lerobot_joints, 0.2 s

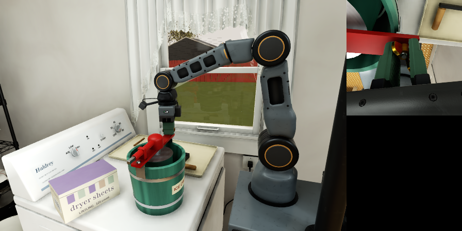R joints -3 1 110 0 68 167, 452 19 226, -1 0 -100, 28 -96 0, 16. Torso joints 548. Base. Camera 138 698 525, 38 -87 -31, -92 -39 -4
{"j1.pos": -3.0, "j2.pos": 1.2, "j3.pos": 110.4, "j4.pos": 0.0, "j5.pos": 67.6, "j6.pos": 166.8, "grip.pos": 17, "t1.pos": 547.8, "forward.pos": 0.0, "left.pos": 0.0, "turn_left.pos": 0.0}

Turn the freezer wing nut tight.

{"j1.pos": -3.2, "j2.pos": 1.4, "j3.pos": 110.4, "j4.pos": 0.0, "j5.pos": 67.6, "j6.pos": 164.2, "grip.pos": 57, "t1.pos": 547.7, "forward.pos": 0.0, "left.pos": 0.0, "turn_left.pos": 0.0}
